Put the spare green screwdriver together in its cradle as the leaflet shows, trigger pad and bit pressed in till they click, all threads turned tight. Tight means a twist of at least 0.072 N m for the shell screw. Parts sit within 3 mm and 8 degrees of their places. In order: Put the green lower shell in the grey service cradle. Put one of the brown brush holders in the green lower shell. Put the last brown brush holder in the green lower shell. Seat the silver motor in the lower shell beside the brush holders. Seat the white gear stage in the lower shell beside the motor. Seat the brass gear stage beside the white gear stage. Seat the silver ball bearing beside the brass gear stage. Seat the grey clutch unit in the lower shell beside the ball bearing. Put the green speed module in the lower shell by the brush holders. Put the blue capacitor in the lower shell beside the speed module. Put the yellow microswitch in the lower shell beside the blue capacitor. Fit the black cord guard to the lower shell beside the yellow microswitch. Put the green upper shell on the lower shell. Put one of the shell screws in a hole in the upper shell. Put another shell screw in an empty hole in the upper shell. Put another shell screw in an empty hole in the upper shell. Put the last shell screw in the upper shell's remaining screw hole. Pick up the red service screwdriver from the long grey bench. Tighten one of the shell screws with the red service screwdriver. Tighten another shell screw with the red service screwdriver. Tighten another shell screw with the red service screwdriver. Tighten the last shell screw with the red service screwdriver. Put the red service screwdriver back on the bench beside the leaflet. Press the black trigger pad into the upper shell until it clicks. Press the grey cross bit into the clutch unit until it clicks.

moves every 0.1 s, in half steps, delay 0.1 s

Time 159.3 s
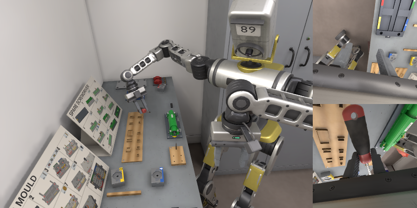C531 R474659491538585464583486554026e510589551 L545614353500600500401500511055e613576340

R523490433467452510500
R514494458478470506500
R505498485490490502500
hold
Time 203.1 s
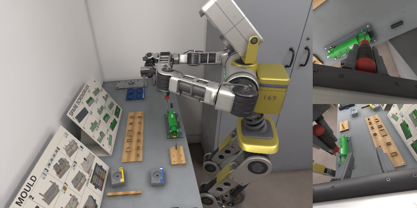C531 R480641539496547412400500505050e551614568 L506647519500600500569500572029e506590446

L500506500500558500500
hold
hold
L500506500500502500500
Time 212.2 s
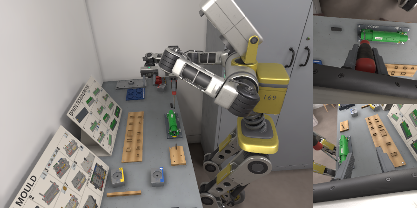C531 R480641539496547412400500505050e551614568 L517639518500600500488500401029e511571448

L500512500500504500500
L500522500500506500500
L500526500500506500500
L500524500500506500500
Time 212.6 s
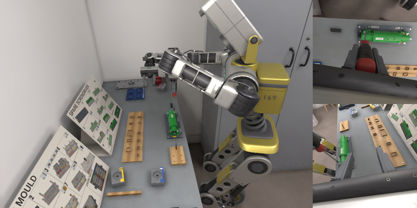C531 R480641539496547412400500505050e551614568 L517643518500600500485500401029e511573448

L500520500
L500516500500506500500
L498510499500534500500
L499506497500568500500
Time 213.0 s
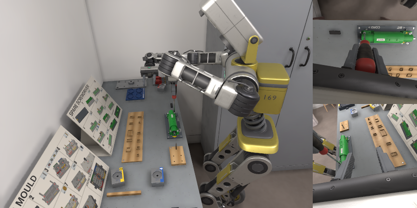C531 R480641539496547412400500505050e551614568 L517646518500600500479500402029e510575448

L498506499500598500500
L498506499500614500500
L496506498500622500500
L496506498500622500500
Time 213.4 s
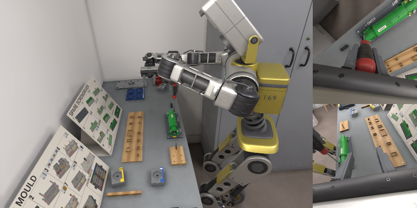C531 R480641539496547412400500505050e551614568 L516646518500600500419500441029e509578448

L497506501500622500500
L497506501500624500500
L497506501500624500500
L497506501500622500500
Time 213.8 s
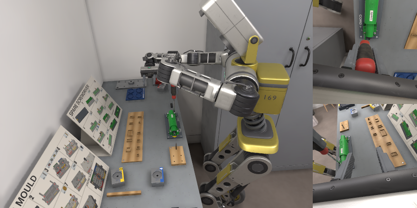C531 R480641539496547412400500505050e551614568 L516646518500600500404500527029e507582447

L497506501500622500500e498510504
L499506502500622500500
L499506502500624500500
L499506502500624500500
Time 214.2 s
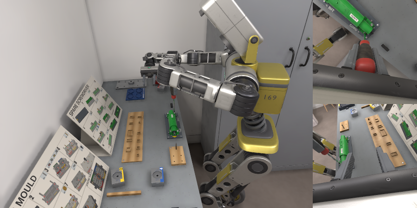C531 R480641539496547412400500505050e551614568 L516646518500600500460500592029e507584447

L499506502500622500500
L501506503500622500500
L501506503500624500500
L502506501500622500500
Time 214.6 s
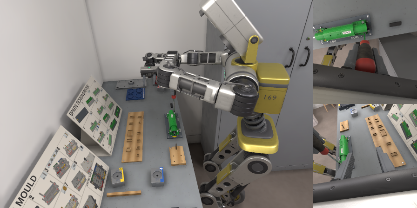C531 R480641539496547412400500505050e551614567 L516646519500600500547500588029e506586447

L502506501500608500500
L502506501500588500500
L500506500500552500500
L500506500500520500500
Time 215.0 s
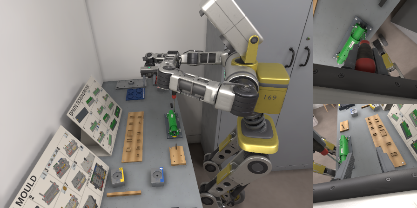C531 R480641539496547412400500505050e551614567 L516646519500600500593500536029e506588448

hold
hold
L500496500
L500488500500494500500
L500488500500464500500
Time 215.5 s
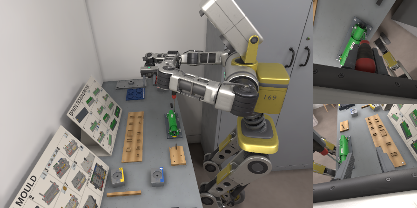C531 R480641539496547412400500505050e551614567 L516646519500600500595500532029e506588448

L498494499500428500500
L497498501500400500500
L497498501500384500500
L498500499500380500500
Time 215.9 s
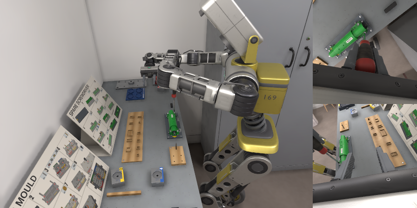C531 R480641539496547412400500505050e551614567 L516644519500600500570500571029e507587448

L499500497500378500500e502484496
L499500497500378500500
L499498497500378500500
L500498500500378500500
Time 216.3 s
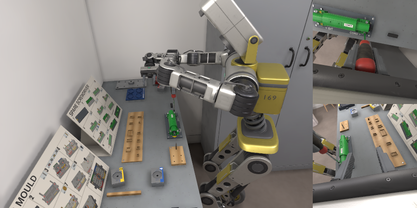C531 R480641539496547412400500505050e551614568 L516645519500600500488500599029e507584447

L501500498500378500500
L501500498500380500500
L501500498502380501500
L501500498500378500500
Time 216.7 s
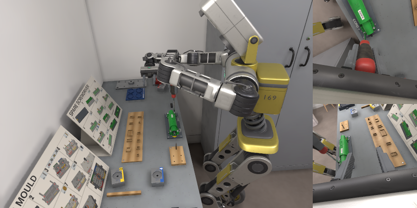C531 R480641539496547412400500505050e551614568 L516644518500600500415500553029e507582447

L501500498500378500500
L502498501500378500500e509476504
L503498499500378500500
L503500499500378500500
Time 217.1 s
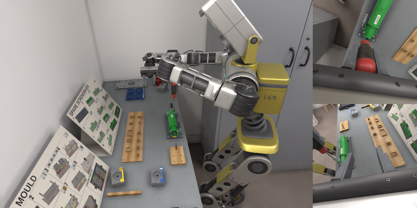C531 R479641539496547412400500505050e551614568 L516644518500600500406500467029e508578447

L502500501500378500500
L502500501498378499500
L501500503500380500500
L501500503500392500500
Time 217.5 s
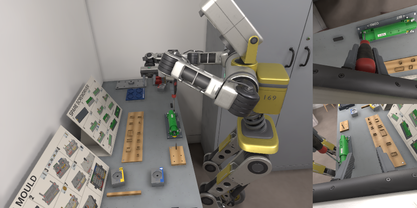C531 R480641539496547412400500505050e551614568 L516644518500600500468500405029e510574448

L502500501500408500500
L500508500500444500500
L500516500500486500500
L500512500500536500500
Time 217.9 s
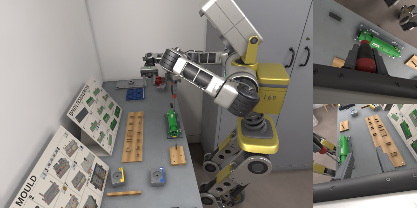C531 R480641539496547412400500505050e551614568 L516645518500600500531500405029e512571449

L501504498500574500500
L499504497500602500500
L499504497500616500500
L498504499500622500500
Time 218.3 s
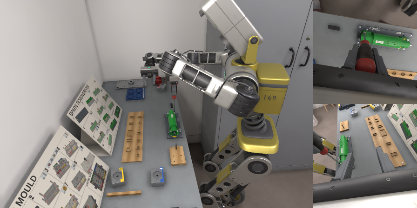C531 R480641539496547412400500505050e551614568 L516646518500600500486500401029e511574448

L498504499500624500500
L496504498500624500500
L496504498500624500500
L497504501500624500500
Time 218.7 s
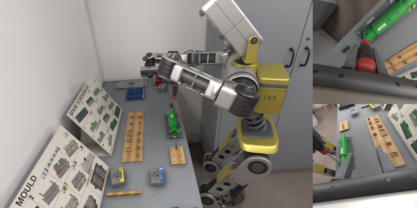C531 R480641539496547412400500505050e551614568 L516646518500600500414500448029e508578447

L497504501500624500500
L497504501500624500500e497510501
L497504501500624500500
L499504502500624500500
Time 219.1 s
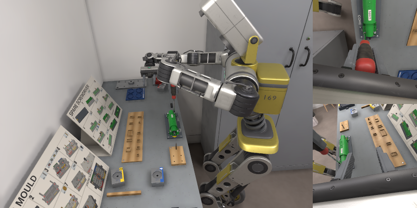C531 R480641539496547412400500505050e551614568 L516646518500600500406500535029e507581447

L499504502500624500500
L499504502500624500500
L499504502500624500500
L499504502500624500500
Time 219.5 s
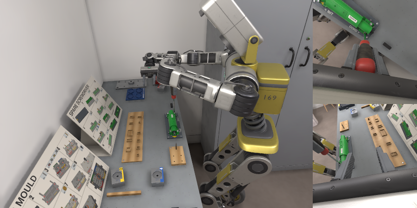C531 R480641539496547412400500505050e551614568 L516646519500600500469500595029e507584447

L499504502500624500500
L501504503500622500500
L502504501500620500500
L502504501501612498500
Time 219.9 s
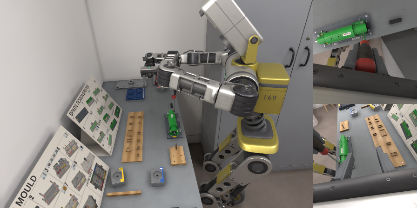C531 R480641539496547412400500505050e551614568 L516646519500600500554500584029e507587448

L500504500501596498500
L500504500500558500500
L500504500500522500500
hold
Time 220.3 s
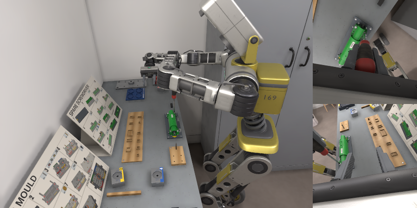C531 R480641539496547412400500505050e551614568 L516646519500600500594500534029e506588448

hold
L500496500
L500488500500494500500
L500488500500464500500
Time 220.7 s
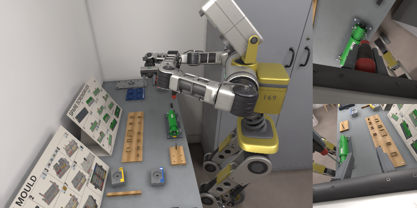C531 R480641539496547412400500505050e551614568 L516646519500600500595500533029e507588448

L498494499500428500500
L498498499500400500500
L498500499500386500500
L498500499500380500500e503484499
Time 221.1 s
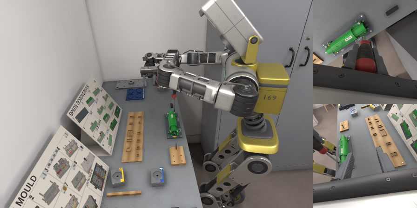C531 R480641539496547412400500505050e551614568 L516645519500600500562500579029e507587448

L498500499500378500500
L498498499500378500500
L500498500502378501500
L501498498500378500500
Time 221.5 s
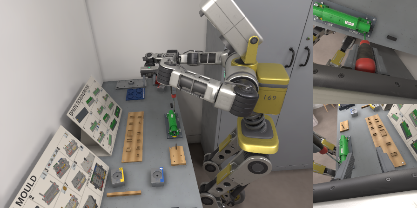C531 R480641539496547412400500505050e551614568 L516645519500600500477500597029e507584448

L499500497500378500500
L499500497500378500500
L501500498500378500500
L503500499500378500500
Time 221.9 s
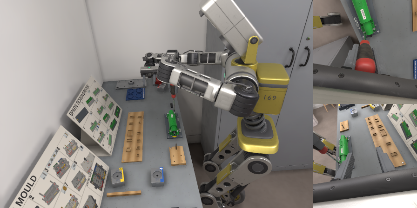C531 R480641539496547412400500505050e551614568 L516645518500600500410500543029e507581447

L503500499500380500500
L503500499500380500500e507478503
L502500501500378500500
L502498501500378500500
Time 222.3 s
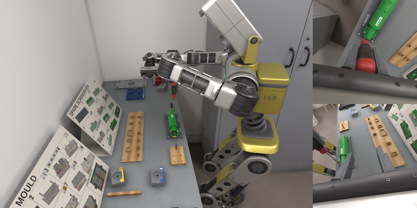C531 R480641539496547412400500505050e551614568 L516645518500600500410500456029e508578447

L502498501500378500500
L500500500500378500500
L502500501500380500500
L500500500498392499500
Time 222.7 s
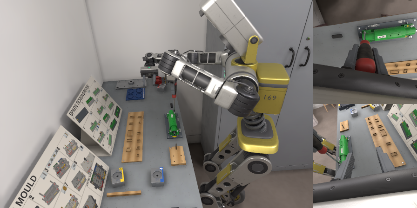C531 R480641539496547412400500505050e551614568 L516645518500600500478500402029e510574448

L502500501498408499500
L500508500500444500500
L500516500500486500500
L500512500500534500500
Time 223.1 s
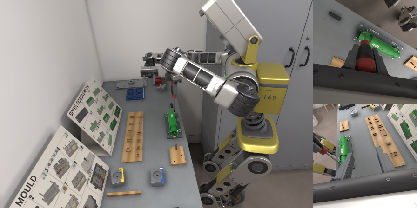C531 R480641539496547412400500505050e551614568 L516646518500600500532500405029e512571449

L500504500500574500500
L499504497500602500500
L499504497500616500500
L498504499500622500500
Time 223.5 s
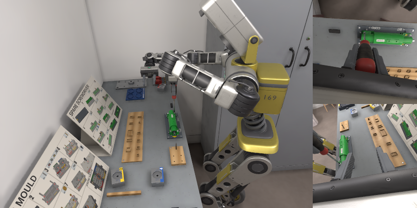C531 R480641539496547412400500505050e551614568 L516646518500600500476500403029e511574449

L498504499500624500500
L498504499500624500500e493516497
L498504499500624500500
L497504501500624500500
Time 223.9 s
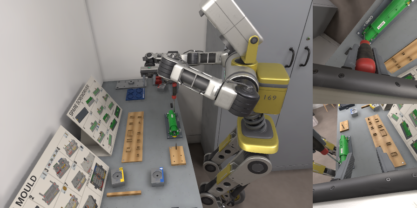C531 R480641539496547412400500505050e551614568 L516646518500600500409500458029e509578448

L497504501500624500500
L497504501500624500500
L497504501500624500500
L497504501500624500500
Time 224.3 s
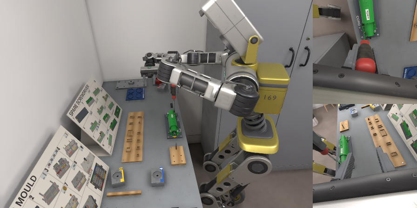C531 R480641539496547412400500505050e551614568 L516646518500600500411500545029e508581448

L499504502500624500500
L499504502500624500500
L499504502500624500500
L499504502501624498500
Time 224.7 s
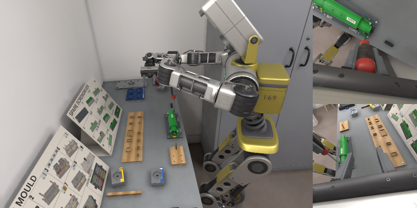C531 R480641539496547412400500505050e551614568 L516646519500600500479500598029e507584448

L499504502501624498500
L502504501500624500500
L502504501500622500500
L502504501500612500500
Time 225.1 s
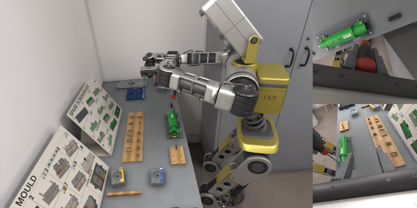C531 R480641539496547412400500505050e551614568 L516646519500600500564500577029e507587448

L500504500500594500500
L500504500500556500500
L500504500500522500500
hold
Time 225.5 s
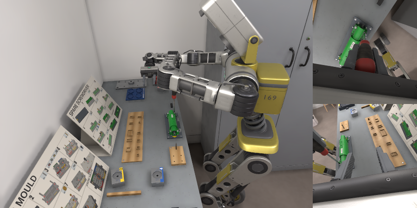C531 R480641539496547412400500505050e551614568 L516646519500600500594500533029e506588448

hold
L500496500
L500488500500494500500
L498488499500464500500e502484501
L498494499500428500500
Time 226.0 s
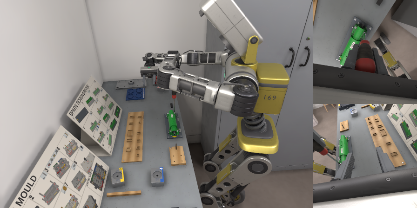C531 R479641539496547412400500505050e551614568 L516646519500600500594500534029e507588448

L498498499500400500500
L498500499500386500500
L498500499500380500500
L500500500500378500500
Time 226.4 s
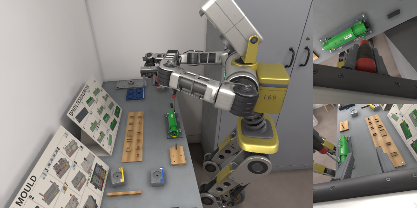C531 R480641539496547412400500505050e551614567 L516645519500600500553500585029e507585448

L500498500500378500500
L498498499502378501500
L499500497502378501500
L499500497500378500500e504480500
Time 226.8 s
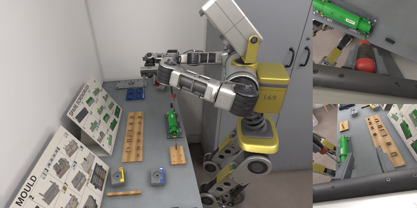C531 R480641539496547412400500505050e551614567 L516645519500600500466500594029e507583447

L501500498500378500500
L503498499500378500500
L503500499500380500500
L501500498500380500500
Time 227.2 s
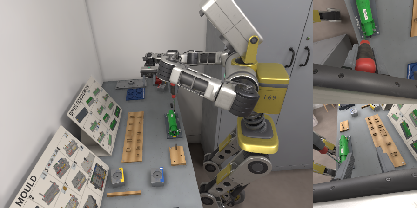C531 R480641539496547412400500505050e551614568 L516645518500600500405500532029e508580447

L502500501500378500500
L500498500500378500500
L502498501500378500500
L503500499500378500500
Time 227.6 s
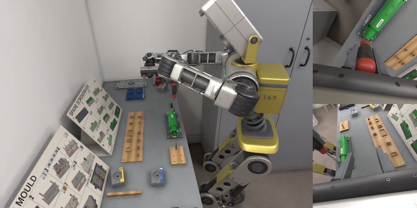C531 R480641539496547412400500505050e551614568 L516645518500600500416500446029e509576448

L503500499500378500500
L502500501500380500500e515474506
L499498502500392500500
L499500502500408500500
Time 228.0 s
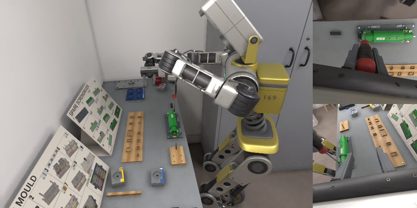C531 R480641539496547412400500505050e551614568 L516645518500600500489500401029e511572448

L500510500500444500500
L500516500500486500500
L500512500500536500500
L500504500500574500500
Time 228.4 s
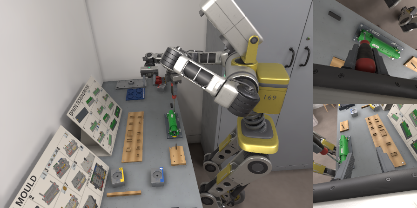C531 R480641539496547412400500505050e551614568 L516646518500600500531500405029e513570449

L498504499500602500500
L498504499500616500500
L498504499500622500500
L498504499500624500500
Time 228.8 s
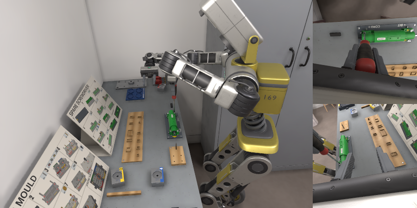C531 R480641539496547412400500505050e551614568 L516646518500600500465500406029e511574449

L498504499500624500500
L496504498500624500500
L498504499500624500500
L497506501500624500500
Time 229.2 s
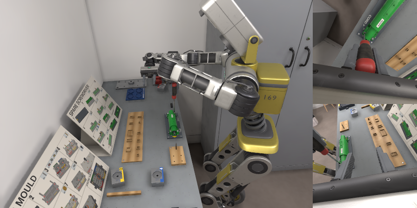C531 R480641539496547412400500505050e551614568 L516646518500600500405500469029e509578448

L497504501500624500500
L497504501500624500500
L497504501500624500500
L499504502500624500500
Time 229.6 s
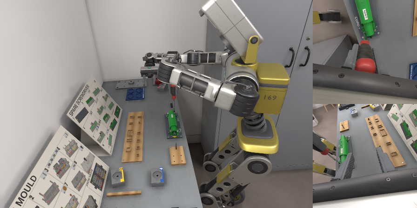C531 R480641539496547412400500505050e551614568 L516647518500600500416500555029e507582447

L499504502500624500500
L499504502500624500500e498510499
L499504502500624500500
L500504500500624500500
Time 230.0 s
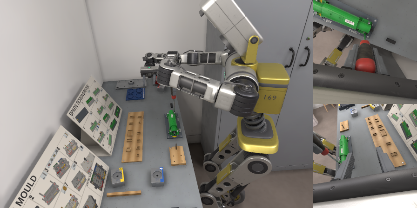C531 R480641539496547412400500505050e551614568 L516647519500600500491500600029e507585448

L500504500500624500500
L500504500500622500500
L502504501500610500500
L500504500500594500500
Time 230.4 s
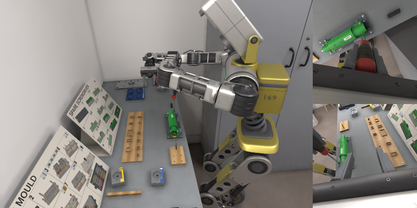C531 R480641539496547412400500505050e551614568 L516647519500600500572500570029e507587448

L500504500500558500500
hold
hold
L500504500500502500500
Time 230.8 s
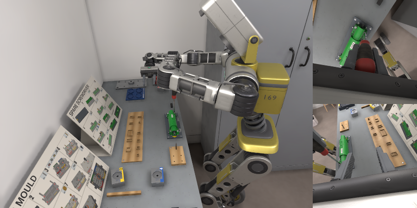C531 R480641539496547412400500505050e551614568 L516647519500600500594500533029e506588448

hold
L500496500
L500488500500496500500
L500488500500464500500
L498494499500426500500
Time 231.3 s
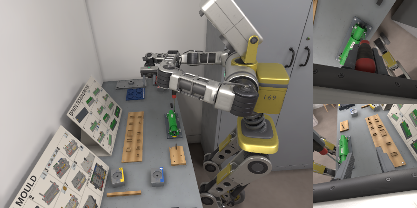C531 R480641539496547412400500505050e551614568 L516645519500600500593500536029e507587448

L498498499500400500500
L497500501500386500500e503486499
L498500499500380500500
L498498499500378500500
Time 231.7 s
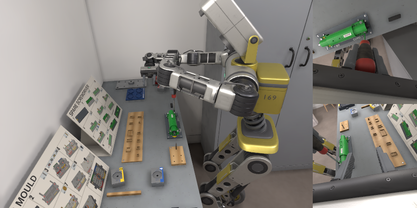C531 R480641539496547412400500505050e551614568 L516645519500600500543500590029e507585448

L500500500500378500500
L498500499500378500500
L501500498500378500500
L501498498502378501500
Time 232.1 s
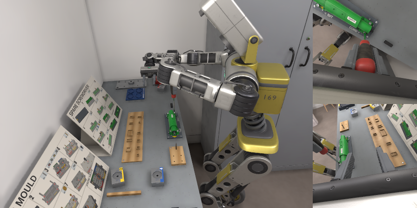C531 R480641539496547412400500505050e551614568 L516645519500600500456500590029e507583448

L501498498500380500500
L499500497500380500500e506476501
L500500500500378500500
L503500499500378500500
